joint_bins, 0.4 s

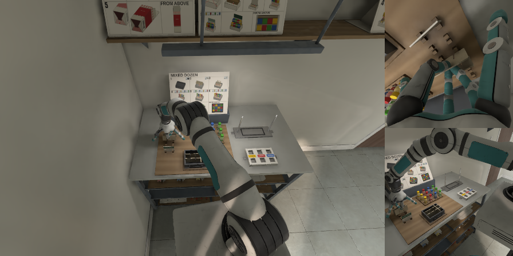R joints -19 70 60 0 50 26, 706 219 81, 0 0 -100, 99 -12 0, 3, tips 0 -8 146, 102 -33 138, 6 8 147, -6 8 147, -102 -33 138. Torso joints 869. Base. Camera 21 176 961, 63 -11 -77, -17 -99 0

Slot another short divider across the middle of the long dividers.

133 91 177 128 116 72 0 128 128 128 125 129 129 128 128 128 128 128 128 129 128 128 128 128 128 128
